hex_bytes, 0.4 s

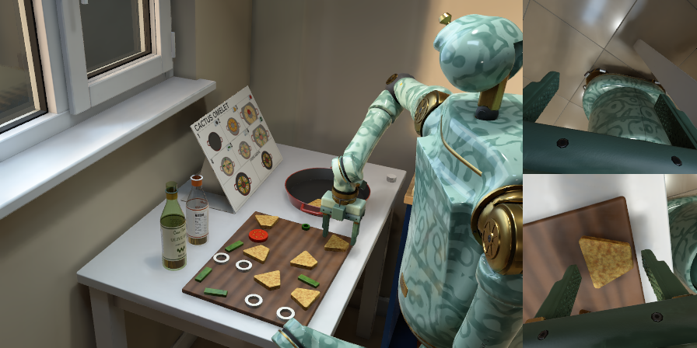R 249 853 1286, 0 100 1, 89 0 -45, 70. L 93 953 764, 0 100 0, 4 0 100, 110. Base. Camera 1662, 2 46 89, 100 -4 0

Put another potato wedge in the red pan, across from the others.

7F87F28E47FD80481F5C7800800800800800800000800800800
